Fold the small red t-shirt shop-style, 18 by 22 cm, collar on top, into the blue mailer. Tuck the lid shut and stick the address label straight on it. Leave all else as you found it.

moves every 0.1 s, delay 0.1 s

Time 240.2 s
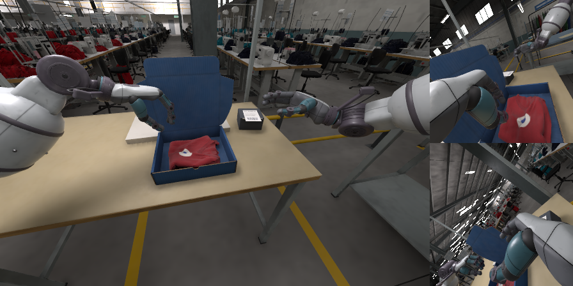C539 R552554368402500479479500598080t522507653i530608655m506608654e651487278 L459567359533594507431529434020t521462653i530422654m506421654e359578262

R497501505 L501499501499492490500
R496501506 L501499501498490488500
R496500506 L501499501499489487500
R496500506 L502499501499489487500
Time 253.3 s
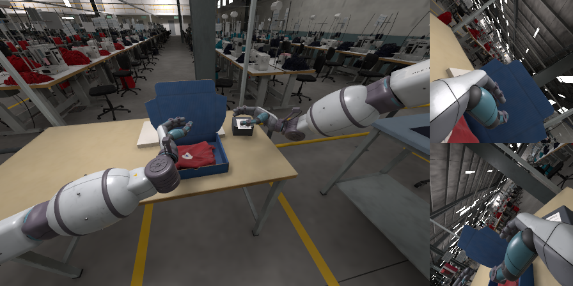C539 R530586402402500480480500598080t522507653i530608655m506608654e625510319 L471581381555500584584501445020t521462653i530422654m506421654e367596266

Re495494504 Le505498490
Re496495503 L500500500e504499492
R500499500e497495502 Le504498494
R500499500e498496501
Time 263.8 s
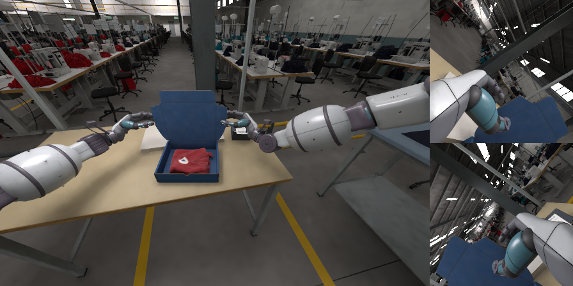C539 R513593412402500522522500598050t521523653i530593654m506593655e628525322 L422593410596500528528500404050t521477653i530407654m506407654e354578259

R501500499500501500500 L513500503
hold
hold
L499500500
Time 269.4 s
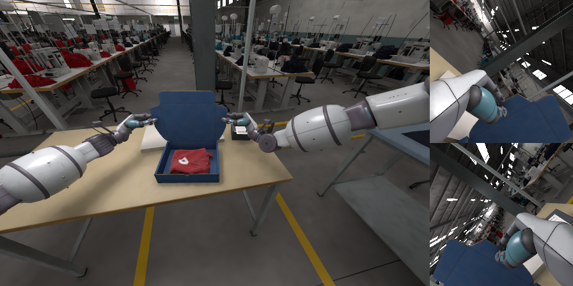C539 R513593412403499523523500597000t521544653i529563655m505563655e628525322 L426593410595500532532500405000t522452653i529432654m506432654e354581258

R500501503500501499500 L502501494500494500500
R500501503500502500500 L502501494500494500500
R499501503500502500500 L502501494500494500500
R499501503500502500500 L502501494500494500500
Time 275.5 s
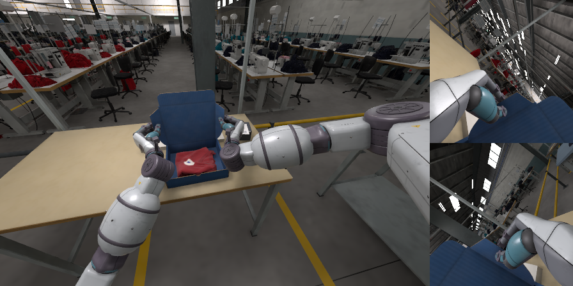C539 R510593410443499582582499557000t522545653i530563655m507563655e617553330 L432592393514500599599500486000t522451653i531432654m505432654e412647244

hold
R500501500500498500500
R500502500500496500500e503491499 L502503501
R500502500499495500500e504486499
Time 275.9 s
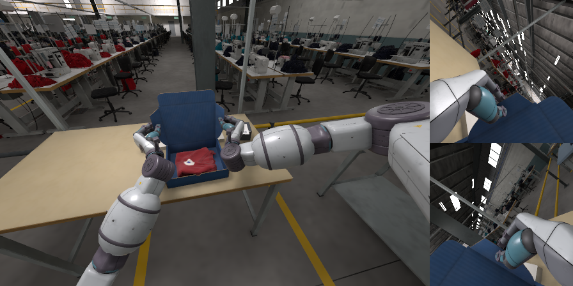C539 R510593410442499581581499558000t522545653i530563655m507563655e618552330 L433592394514500599599500486000t522451653i531432654m505432654e412648244

R499501501499494500500e503486499 L502503502
R499501501499494500500e504487498 L502503502
R499501501500494500500e504487498 L503504502
R498501500500493500500e504486498 L504504501
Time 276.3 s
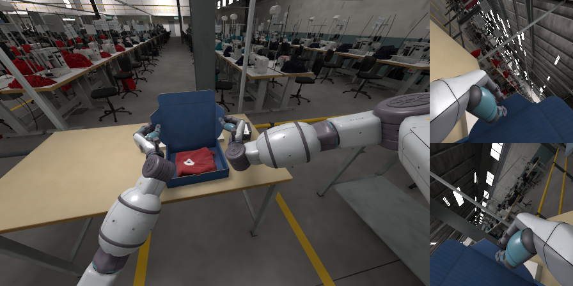C539 R510593410436500577577500564000t522545653i530563655m507564655e619547329 L433593393514500599599500486000t522451653i531432654m505431654e412648244

R497501499500492499500 L505504501
R496501499499492499500 L506503501
R496501499499493500500e504494497 L506503502
R495501498 L506503502t501485495m502511494
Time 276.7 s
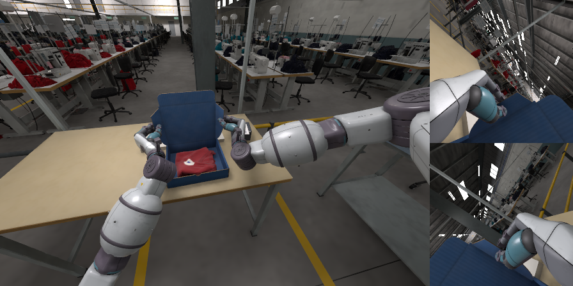C539 R509593409428500570570500572000t522545653i530563655m507563655e622543328 L434592393513500599599500487000t522450653i531432654m505432654e413648244

R494501498500500500500 L507503502
R492501497 L507503502
R492501497500502500500 L507503502499501499500
R491501497500503500500 L507503502
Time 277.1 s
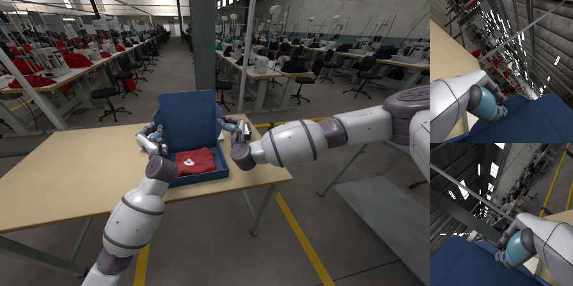C539 R508593408428500570570500572000t522545653i530563655m507563654e622542328 L436593392513500599599500487000t522451653i531433654m507433653e414649244

R491501497500504499500 L507503502499502500500e497499501
R490502497500504499500 L507503503500503500500
R491502498500503500500 L506503503500503500500
R492502499499502500500
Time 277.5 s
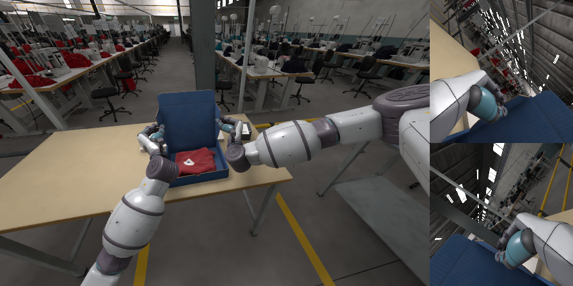C539 R506593407433500574574500567000t522544653i530563655m507563654e618543331 L438592392516500599599500484000t522451653i531433654m507433653e414648244

hold
Lt500483494i499509497m500509496
hold
hold
R494502498500497500500t501510497i499493497m500497498 L503504502499503499500t500491497i499505498m500504498
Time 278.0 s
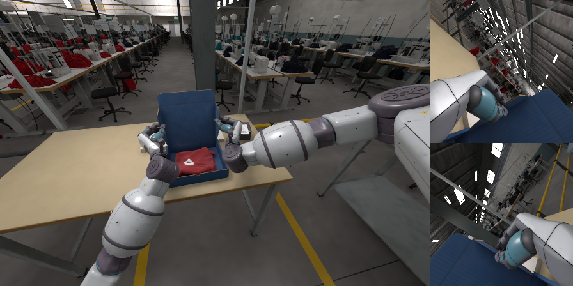C539 R506593407435500576576500565000t522544653i530563655m507563654e616543332 L438592392516500599599500484000t522452653i531433654m507433653e413648244

R491502497500495500500t500499500i500499500m500499500 L504504501499505499500t501500500i500500499m501500500
R490502496500495500500i500501500m500501500 L504504501499505500500t500501500i500499500m500499500
R491502497500495500500 L505503501499505500500
R493501498t500501500m500499499 L506503501500504500500t499500500i500500499m500500499
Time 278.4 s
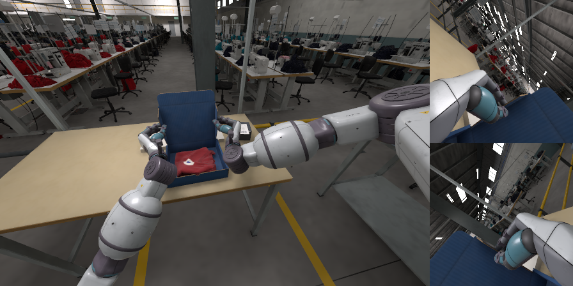C539 R504593405432500573573500568006t522540654i530566656m507567656e616543331 L439593392521500598598500479003t523454654i531431654m507431653e411648243

R493501498500497500500t500501499i500499499 L507502501500504500500t500500499i500500499
R493501497500497500500t500498499i500505500m500501498 L507502500500504500500t500504499i500497499m500498499
R493501497500496500500t500495499i499507498m500508498 L506502500500505499500t499509499i499493500m499493500
R493501497t500491499i499516499m500510497 L507501500500505499500t499514499i499488500m499488500
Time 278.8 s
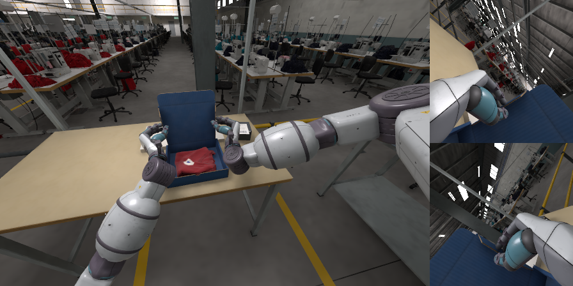C539 R502593404429500571571500571013t522538653i530570656m507572656e616543331 L442593391526500597597500474010t523456653i531426654m507426654e410647242

R494501497500497500500t500489500i499517497m499513498 L506501500500504500500t499513500i499485500m499485500e491496499
R494501497500497500500t500490500i500519496m499515498 L506501500499504500500t500511500i499483499m499484499e491496499
R495501497500497500500t500490500i500517496m499515498 L506501500499504500500t500508501i499486499m499485500e492497499
R495501497499497500500t500494500i500505501m499511499 L505501499500504500500i499491499m499490500
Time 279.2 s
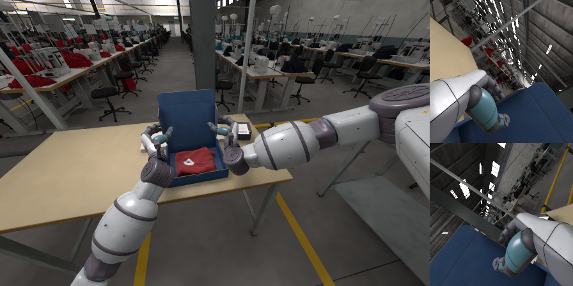C539 R500593403427499568568500573044t521527653i529591652m506591653e616543331 L444593391531501595595499469045t522471653i530406654m506406653e407646241

R496500497t500497500i500497503 L505501499500504500500t500502500
R496500497500498500500t500501500i500492503m500500501 L505500499500504500500i499501500m500500501
R495500497500497500500t500502500i500492501m500495501 L505500499500504500500i499505501m500503501
R496500498500497500500t500503501i501492501m501493502 L503500500500504500500i500507501m500506500
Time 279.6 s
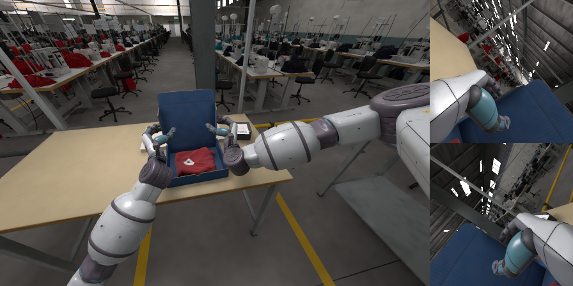C539 R499593401425500566566500575054t521523653i529595655m505598653e616543331 L446593390536501593593500464056t522474653i529399653m505398654e405646240

R497500499500497500500t500502500i501492500m500494501 L502500500500504500500i500508501m501507500
Ri500493500m500495501 L502500501500504500500i501509500m501508499
R498500500500498500500i500494499 L502500501500504499500i501509500m501508500
R497499500500497500500m500496500 L502500501500504499500m500508499
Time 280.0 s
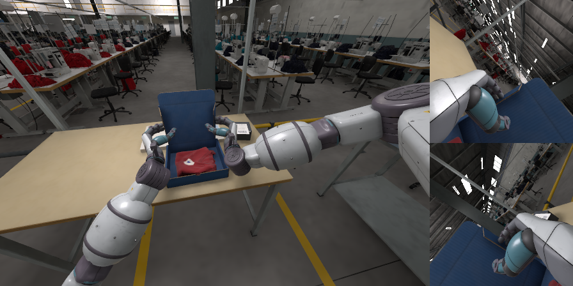C539 R498593401423500564564500577046t522525653i530590656m505593655e617542331 L447594390540501592592500460050t522474653i529405655m506403654e402645239

R497499500500497500500m501496500 L502499500500504500500i500507499m500508499
R497499500500497500500m501496500 L502499500500505500500m500507499
R497500500500497500500i500498499 L502499500500505500500m500506499
R498500500500497500500i500502499m500497499 L502500501500504500500i500502500
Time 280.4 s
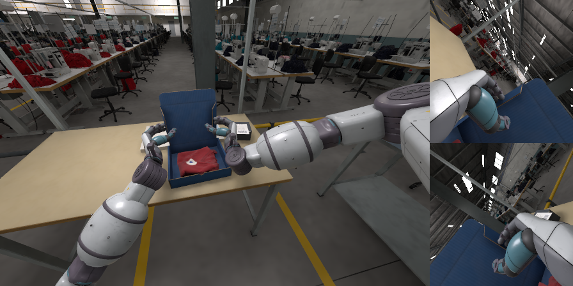C539 R497593400421500561561500579043t522525653i530586655m506591655e618542330 L447593390545501589589499455045t522475653i530411654m506408654e399643239

R498500500500497500500i500504500 L502500501500504500500e490494500
R498499501 L502500501500504500500i500500501e489493500
R498499501501498500500i500503501 L501499501500504499500m500503500e490494500
Rm500501500 Li500499500m500499500e494497500
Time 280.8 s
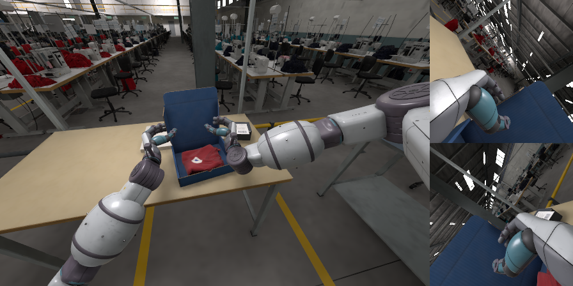C539 R496593400419500559559500581043t522525653i530590654m506589654e618541330 L448594390549501587587500451043t522475653i530411655m506411654e395641238

R500501500500499500500m500502500 L500500500500501500500i500498500m500498501
hold
L500500500
Lm500499500
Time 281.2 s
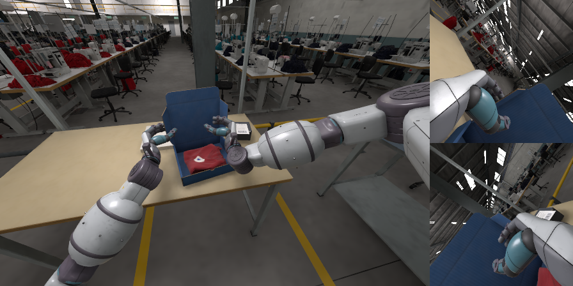C539 R496593400418500558558500582045t522525653i530591655m506590654e619541330 L448593390551501586586499449045t522475653i530409655m506409655e393640238

hold
hold
Lm500501500
hold
R502499499 L497499498
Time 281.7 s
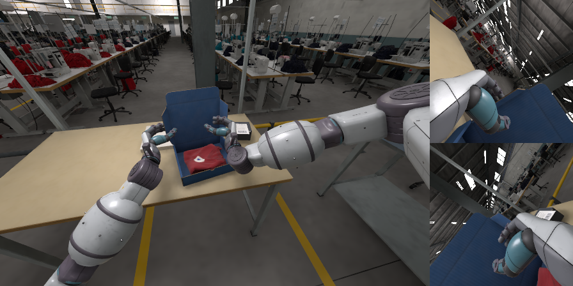C539 R496593400418500558558500582045t522525653i530591655m506590654e619541330 L448593390551501586586499449045t522474653i530409655m506409654e393640238

R505498496499498500500 L493496493
R508497494498497500500 L489493490
R510496493498497500500e511490492 L488491488
R509497495499497500500e509485494 L491487489499501503500
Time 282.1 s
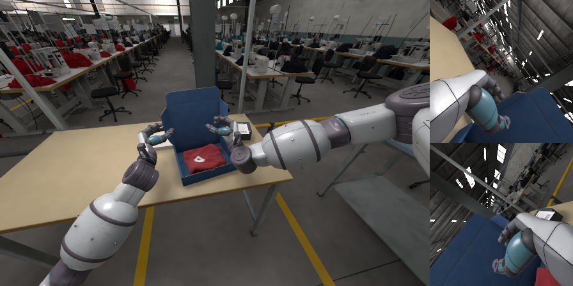C539 R499592398417501556556501583045t522525653i530591655m506590654e622540328 L445592387551501586586499449045t522474653i530409655m506410654e391639236

R509496498499496499500e508484494 L498480490496502508500e470475507
R509498500498496499500e510487492 L503475490493502513500e464466516
R510496502498496500500 L505472490492503515500
R510497501498496500500 L506474489491503515500
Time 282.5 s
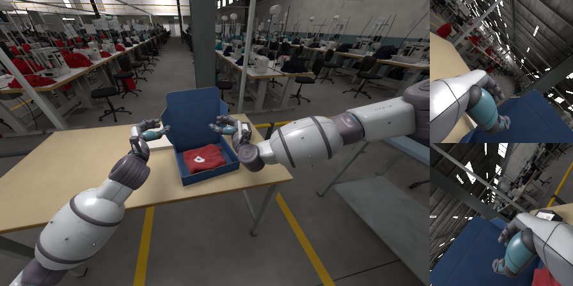C539 R502591397414502551551503586045t521525653i530591655m506590654e626535325 L444584383552513585585507447045t522474653i530409655m506410654e380631238

R510496501498497499500 L506473489491503514500
R509496501498496499500 L506473490491503514500e477463522
R509496501498496500500 L506473490491503514500e479462523
R509496501498496500500 L508475495492503514500e486465527
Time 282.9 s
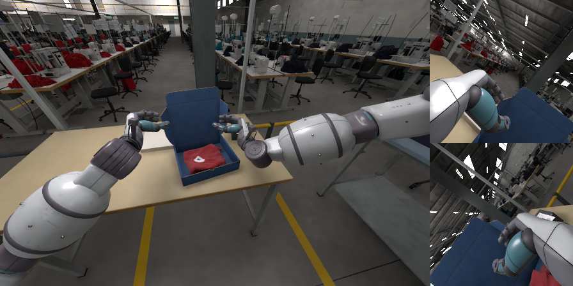C539 R506590398412504546547505588045t521525653i530591655m506590654e631532321 L447574378550533580580517443045t522474653i530409655m506410654e370617246

R509497501498497500500 L512480503492503514500
R508497502499497499500 L514483510492503514500
R507497502499497499500 L515483513492503514500
R508497501498497500500 L515484514492503514500
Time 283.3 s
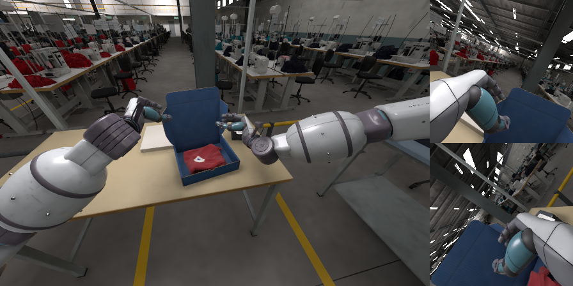C539 R509588398409505542542506590045t521525653i530591655m506590654e636531317 L451566379544552573574525437045t522474653i530409655m506410654e367604259

R508497500498497500500 L515484513492503513500
R508497500499497500500 L516484513492503513500e511470537
R508497501499497499500 L516484513492502513500e512468536
R508497501498497499500 L516483513492502514500
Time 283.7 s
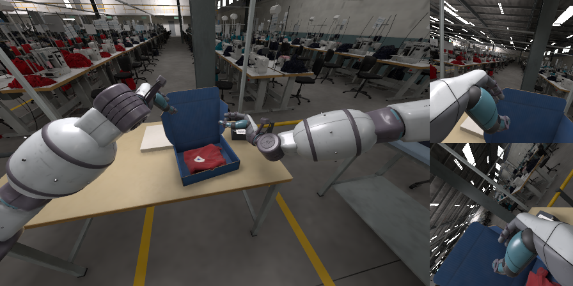C539 R512587398408506538539508592045t521525653i530591655m506590654e640530313 L457560385536567565566531431045t522474653i530409655m506410654e371593274

R507497501498497500500 L516484513492503514500
R507497501498497500500 L516485513492503514500
R507497501499497500500 L516484512492503513500
R507496501499497500500 L516484512492502513500
